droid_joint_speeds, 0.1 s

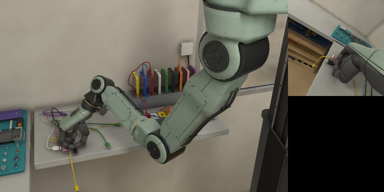R joints 51 24 85 36 -93 -53, 528 -346 850, -1 12 -99, 98 19 1, 0, tips 22 48 129, 25 63 130, 7 52 89, -14 49 80. Torso joints 645. Camera 285 672 1612, -2 -88 -47, -100 2 -1

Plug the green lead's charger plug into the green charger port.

[0.00, 0.00, 0.01, 0.00, 0.00, 0.00, 1.00, 0.000, 0.000, 0.000, 0.006, -0.012, -0.004, 0.000, 0.000, 0.000, 0.000, 0.000, 0.000, 0.000]
